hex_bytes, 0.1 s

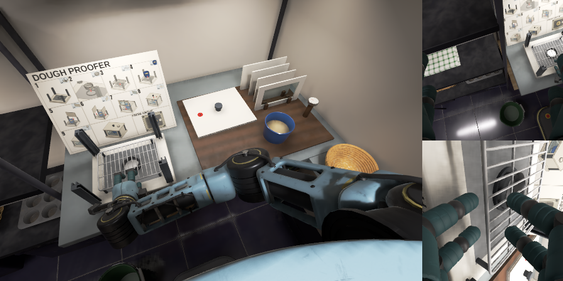R -253 588 261, -27 62 74, -20 -78 59, 24, tips 18 -20 131, 19 21 131, -19 20 131, -19 -21 131. L -529 -2 30, -13 68 72, 99 13 6, 112, tips 19 66 131, 19 -66 131, -19 -66 131, -19 66 131. Base. Head -20 54. Camera 656, 0 81 58, 100 0 0

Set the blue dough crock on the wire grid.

7C08E475D804800830C7F8008008008008008008008008008008008007FE8007FC800800800000800800800800800800800800800800800800800800800800800
